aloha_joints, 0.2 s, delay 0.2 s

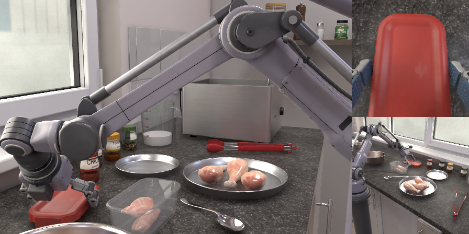R joints -40 49 123 -42 93 -87, 536 240 16, 39 -54 -74, -81 -59 0, 104. Camera -120 618 328, 67 -72 -18, -73 -68 0
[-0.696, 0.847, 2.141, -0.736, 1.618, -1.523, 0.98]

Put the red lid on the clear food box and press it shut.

[-0.695, 0.837, 2.129, -0.732, 1.616, -1.524, 0.88]
